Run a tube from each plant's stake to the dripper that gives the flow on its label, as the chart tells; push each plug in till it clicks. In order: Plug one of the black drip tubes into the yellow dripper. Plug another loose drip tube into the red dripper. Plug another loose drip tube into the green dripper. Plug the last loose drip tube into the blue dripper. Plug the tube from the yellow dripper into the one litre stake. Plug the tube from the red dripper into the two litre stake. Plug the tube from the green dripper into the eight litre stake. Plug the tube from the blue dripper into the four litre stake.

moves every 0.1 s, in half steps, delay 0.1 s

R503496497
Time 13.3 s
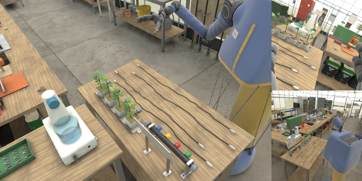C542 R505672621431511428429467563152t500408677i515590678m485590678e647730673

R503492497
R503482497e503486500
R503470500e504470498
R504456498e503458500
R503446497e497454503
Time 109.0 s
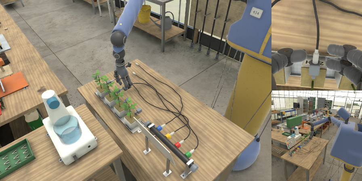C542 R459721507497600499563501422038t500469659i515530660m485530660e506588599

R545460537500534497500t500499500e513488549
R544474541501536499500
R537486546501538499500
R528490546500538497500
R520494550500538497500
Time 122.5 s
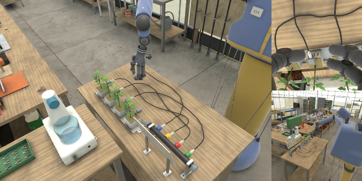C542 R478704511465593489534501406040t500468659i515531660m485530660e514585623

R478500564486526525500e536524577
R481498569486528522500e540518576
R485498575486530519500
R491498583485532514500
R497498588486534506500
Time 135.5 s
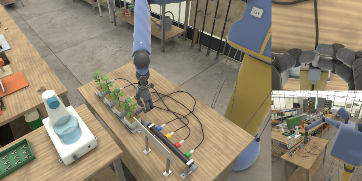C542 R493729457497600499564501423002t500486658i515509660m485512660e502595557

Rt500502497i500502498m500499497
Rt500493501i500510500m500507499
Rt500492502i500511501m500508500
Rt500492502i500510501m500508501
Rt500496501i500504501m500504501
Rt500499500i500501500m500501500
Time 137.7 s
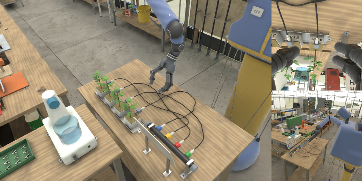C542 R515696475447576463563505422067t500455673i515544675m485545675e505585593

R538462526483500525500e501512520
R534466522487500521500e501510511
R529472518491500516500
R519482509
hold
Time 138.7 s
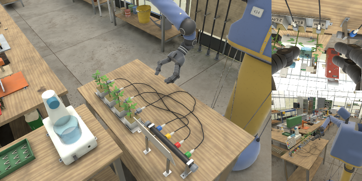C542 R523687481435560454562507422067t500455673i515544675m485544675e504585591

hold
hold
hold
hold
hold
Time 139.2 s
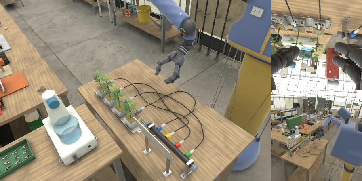C542 R523687481435560454562507422067t500455673i515544675m485544675e504585591

hold
hold
hold
hold
hold
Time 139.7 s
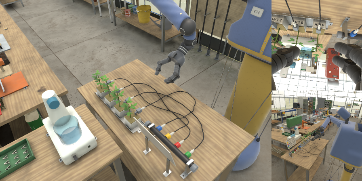C542 R523687481435560454562507422067t500455673i515544675m485544675e504585591

done
